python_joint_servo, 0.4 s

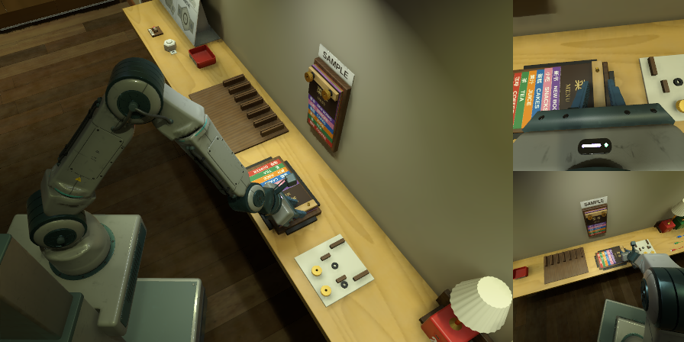R joints 65 36 -20 120 127 28 -138, 193 -559 43, 33 -60 -73, -87 -49 1, 34. Torso joints 471. Base. Camera -407 -466 984, 61 2 -79, 1 -100 -1
arm.servo_j([1.143, 0.626, -0.347, 2.100, 2.218, 0.496, -2.414])
arm.gripper.move(0.034)
torso.move(0.471)
base.move(0.000, 0.000, 0.000)

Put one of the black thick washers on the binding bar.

arm.servo_j([1.129, 0.618, -0.398, 2.072, 2.302, 0.411, -2.343])
arm.gripper.move(0.030)
